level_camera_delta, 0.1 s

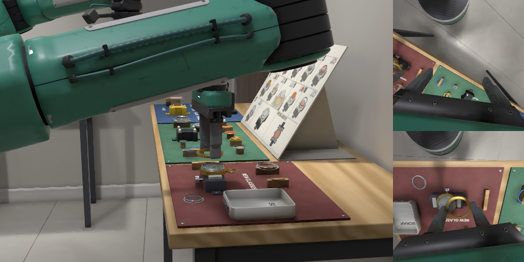R 28 261 953, 0 100 0, -29 0 96, 53. L -154 145 1118, 0 100 0, -49 0 87, 110. Camera 329, 0 23 97, 100 0 0

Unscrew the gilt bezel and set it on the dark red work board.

R494504549501509500490 L500500501
